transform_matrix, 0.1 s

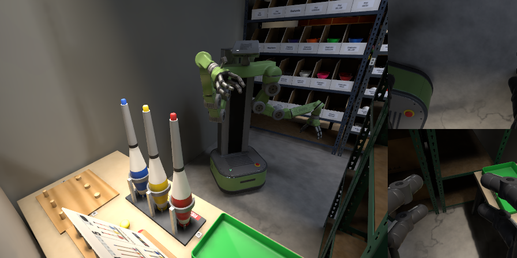R 565 -309 1089, 81 37 -45, 42 -91 0, 58, tips 18 -37 146, 18 37 146, -18 37 147, -18 -37 147. L 187 561 513, 0 0 -100, 94 33 0, 126, tips 18 74 147, 18 -74 147, -18 -74 147, -18 74 147. Base. Camera 1382 -678 1341, -87 18 -45, 22 97 -5
right matrix: 0.408 0.419 0.812 0.565 0.189 -0.908 0.374 -0.309 0.893 0.001 -0.449 1.089; gripper: 0.058; thumb: 0.018 -0.037 0.146; index: 0.018 0.037 0.146; middle: -0.018 0.037 0.147; ring: -0.018 -0.037 0.147
left matrix: -0.327 0.945 0.003 0.187 0.945 0.327 -0.004 0.561 -0.004 0.001 -1.000 0.513; gripper: 0.126; thumb: 0.018 0.074 0.147; index: 0.018 -0.074 0.147; middle: -0.018 -0.074 0.147; ring: -0.018 0.074 0.147
base: 0.000 0.000 0.000

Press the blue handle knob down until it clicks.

right matrix: 0.434 0.387 0.814 0.539 0.179 -0.922 0.343 -0.335 0.883 -0.004 -0.469 1.049; thumb: 0.019 -0.037 0.146; ring: -0.018 -0.037 0.146
left matrix: -0.327 0.945 0.001 0.187 0.945 0.327 -0.003 0.561 -0.003 0.000 -1.000 0.513
